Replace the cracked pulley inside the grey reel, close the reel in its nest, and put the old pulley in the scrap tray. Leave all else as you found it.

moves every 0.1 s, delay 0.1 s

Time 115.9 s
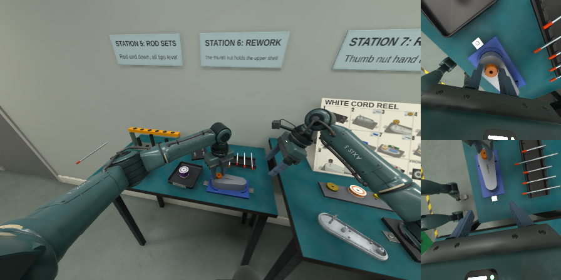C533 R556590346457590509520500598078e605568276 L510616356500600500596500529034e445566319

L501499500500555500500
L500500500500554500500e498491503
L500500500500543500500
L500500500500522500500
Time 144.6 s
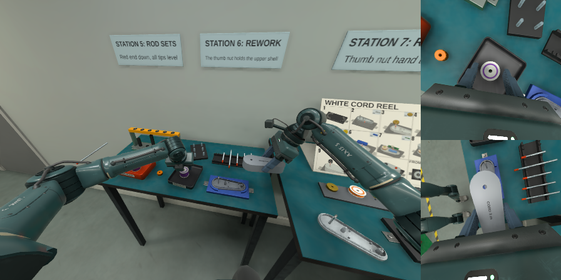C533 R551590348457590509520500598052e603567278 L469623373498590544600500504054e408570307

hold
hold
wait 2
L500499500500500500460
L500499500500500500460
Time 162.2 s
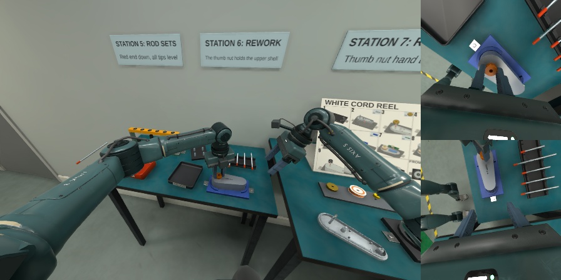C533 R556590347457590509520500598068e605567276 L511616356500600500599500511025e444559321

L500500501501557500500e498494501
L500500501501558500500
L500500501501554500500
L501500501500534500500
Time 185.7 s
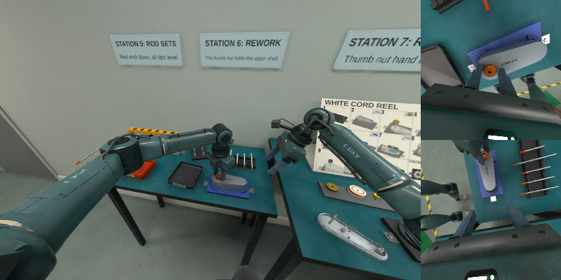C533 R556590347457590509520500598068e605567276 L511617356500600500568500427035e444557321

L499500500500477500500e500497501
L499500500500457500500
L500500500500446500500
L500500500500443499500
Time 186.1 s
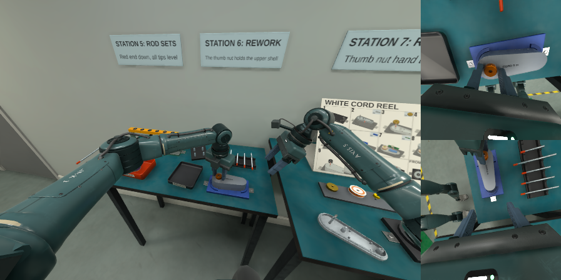C533 R556590347457590509520500598068e605567276 L511617356500600500592500460035e444557321

L500500500500444499500
L500500500500444500500
L500500500499444500500
L500500500499443499500e501502500
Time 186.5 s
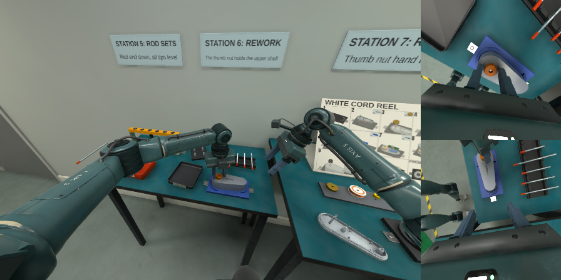C533 R556590347457590509520500598068e605567276 L511617356500600500592500540035e445560321

L500500500500443500500
L500500500500443500500
L500501500500444500500
L500500500500444499500
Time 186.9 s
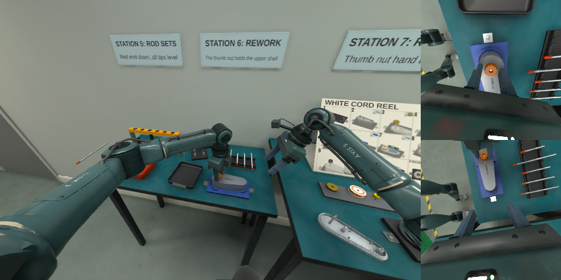C533 R556590347457590509520500598068e605567276 L511617356500600500533500594035e445562320

L500500500500444499500
L500500500500444500500e501503499
L500500500500444500500
L500500500500444500500
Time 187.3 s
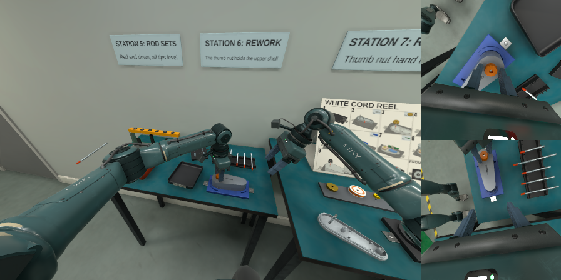C533 R556590347457590509520500598068e605567276 L511617356500600500454500589035e445564319

L500501499499443499500
L500500500500444499500
L500500500500444500500e501505498
L500500500500444500500
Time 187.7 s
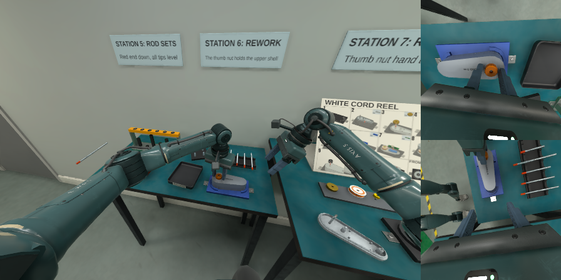C533 R556590347457590509520500598068e605567276 L511617356500600500404500527035e446567318

L500500500500444500500
L500500500500444499500
L500500500500444499500e502506498
L500501500500444499500
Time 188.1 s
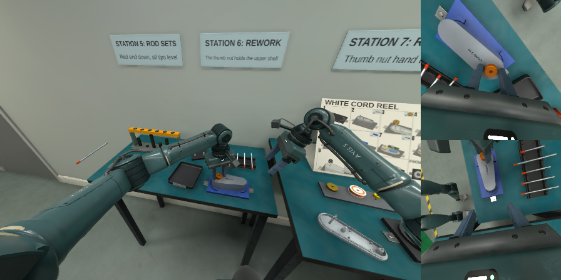C533 R556590347457590509520500598068e605567276 L511617356500600500415500448035e447570317

L500500500500444500500
L500500500500444500500
L500500500500443500500
L500500500500448500500e503507496
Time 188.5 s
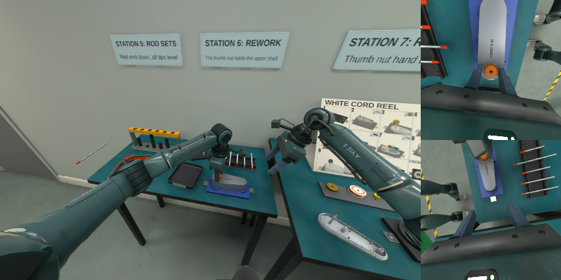C533 R556590347457590509520500598068e605567276 L511617356500600500480500402035e449574316

L500500500500467500500
L500500500
L500501500500498500500
L500500500
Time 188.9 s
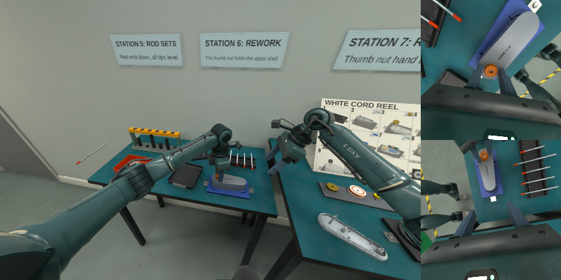C533 R556590347457590509520500598068e605567276 L511617356499600500520500402035e449575315

L500500500500500500465
hold
hold
hold
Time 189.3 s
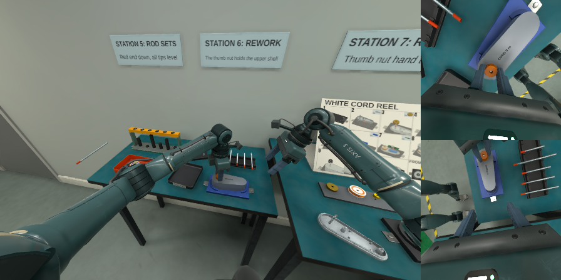C533 R556590347457590509520500598068e605567276 L511617356499600500520500402025e449575315

L500500500500504500500
L500500500500523500500
L500500500500544500500
L500500500500554500500
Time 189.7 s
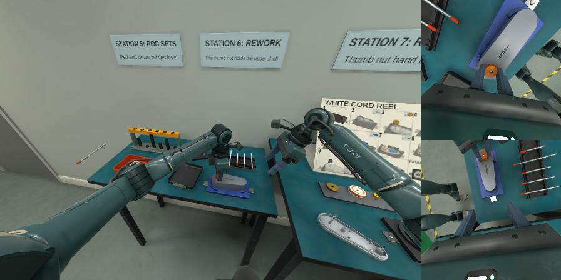C533 R556590347457590509520500598068e605567276 L511617356500600500498500400025e448574316

L500500500500556500500e495489505
L500500500500556500500
L500500500500556500500
L500500500500557501500
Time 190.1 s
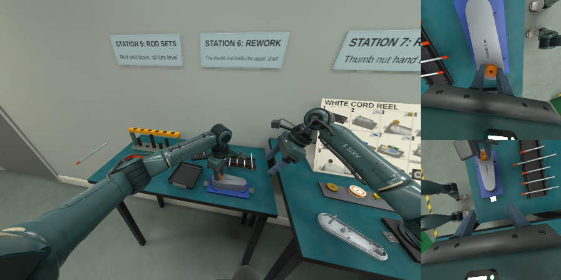C533 R556590347457590509520500598068e605567276 L511617356500600500426500432025e447570317

L500500500500557501500
L500500500500556500500e497490504
L500500500500556500500
L501500500501556501500
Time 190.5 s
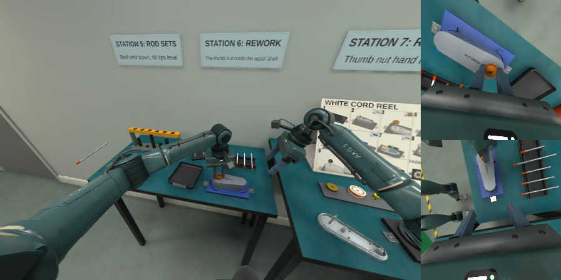C533 R556590347457590509520500598068e605567276 L511617356500600500400500509025e445566319

L501500500501556501500
L501500501500556501500
L501500501500557500500
L501500500501557500500e497493502
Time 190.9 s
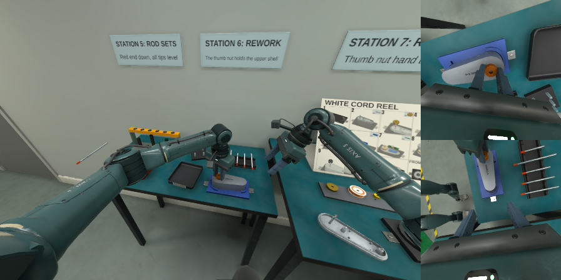C533 R556590347457590509520500598068e605567276 L511617356500600499438500579025e445564319

L501500500501557500500
L501500500501557500500
L501500501500557500500
L501500500500556500500e500493502
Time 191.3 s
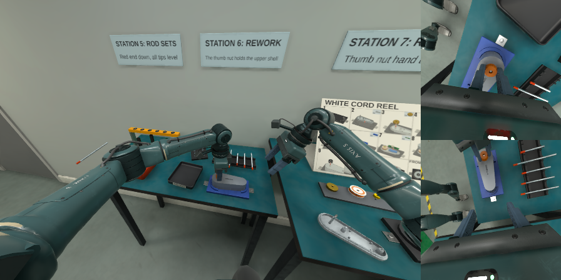C533 R556590347457590509520500598068e605567276 L511617356500600500517500599025e445562320

L501500500501556500500
L501500500501557500500
L501500500500553500500
L501500500500534500500
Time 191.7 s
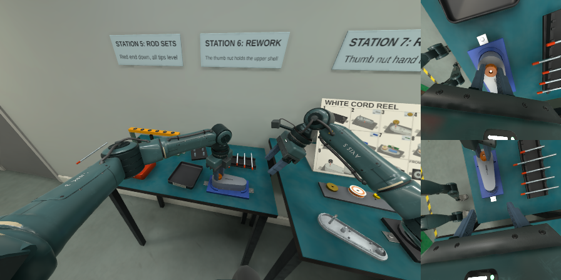C533 R556590347457590509520500598068e605567276 L511617356499600500583501555025e445559321

L501500500
hold
hold
L501500500500523500500
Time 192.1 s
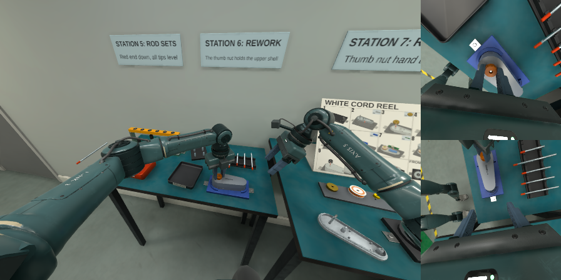C533 R556590347457590509520500598068e605567276 L511617356499600500593501538025e445559321

L501500500500546500500e499494501
L501500500500556500500
L501500500500553500500
L501500500500535499500
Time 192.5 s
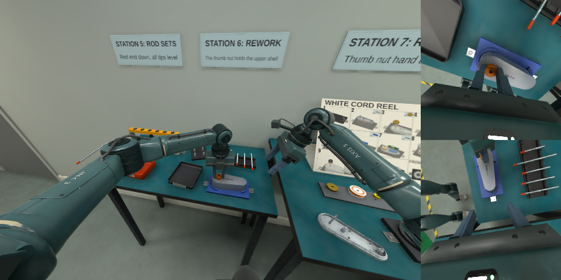C533 R556590347457590509520500598068e605567276 L511617356499600500598501479025e445558321

L501500500500515499500
hold
hold
L501500500500502500518
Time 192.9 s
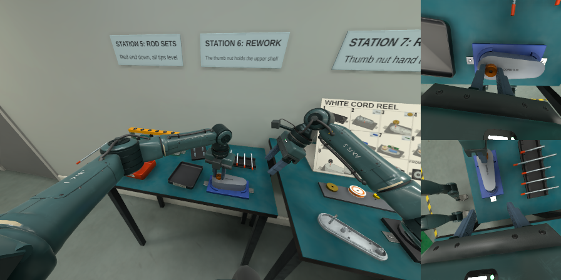C533 R556590347457590509520500598068e605567276 L511617356499600500591501460025e444557321

hold
hold
hold
L499494500
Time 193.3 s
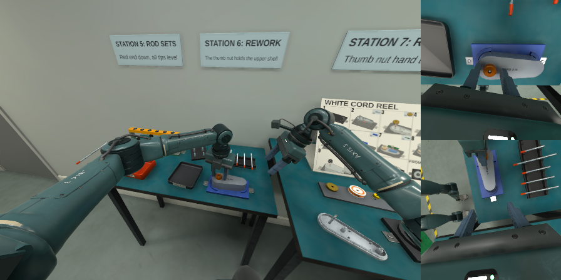C533 R556590347457590509520500598068e605567276 L511617356499600500591501458043e445557321

L499483499
L495473501502498498500
L487468505505494496500
R500500500 L480470507508491495500
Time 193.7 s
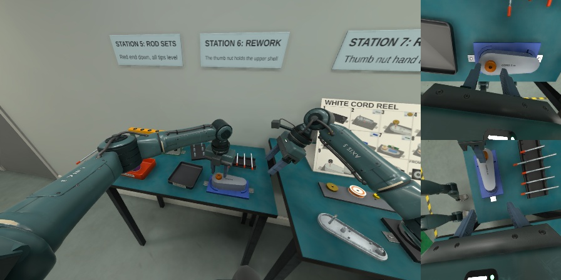C533 R556590347457590509520500598068e605567276 L510609356501600502592500460043e440554322

L477475508509489494500e463488496
L476479509509488493500
L475481509509488492500
L476482509509488492500
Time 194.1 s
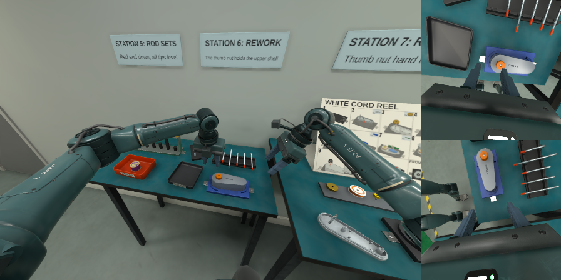C533 R556590347457590509520500598068e605567276 L500599360509598516597495475043e424550319

L477483508508489492500
L482487506506492493500
L488491504504495495500
L494495503502497498500
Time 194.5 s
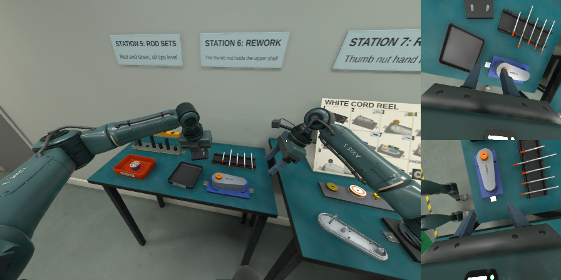C533 R556590347457590509520500598068e605567276 L491592363517594528598486488043e414549315

hold
hold
hold
hold
